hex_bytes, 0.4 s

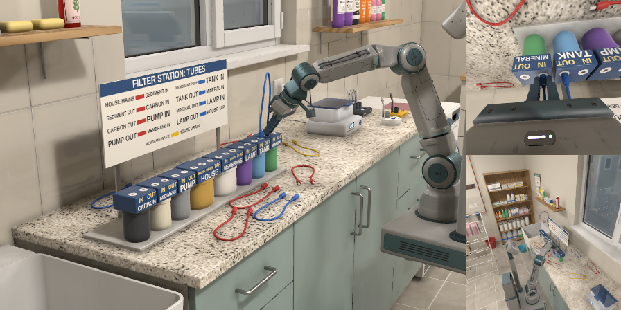R 109 467 2024, -50 82 30, -52 0 -85, 13. Base. Camera 1523, -1 26 96, 100 2 0

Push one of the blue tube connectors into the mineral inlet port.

7D08007B0800800800FFF800800800
